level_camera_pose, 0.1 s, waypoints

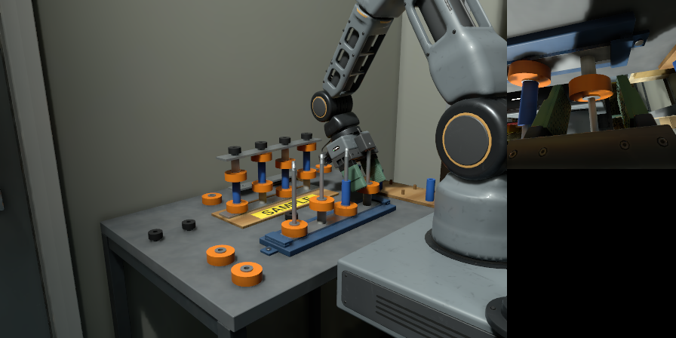R 237 252 858, 34 84 -41, 77 0 64, 57. Base. Camera 1182, -1 25 97, 100 3 0
R559563465534584459577500564057 B500500500

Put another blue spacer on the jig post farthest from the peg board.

R559558465535584458577500564057 B500500501
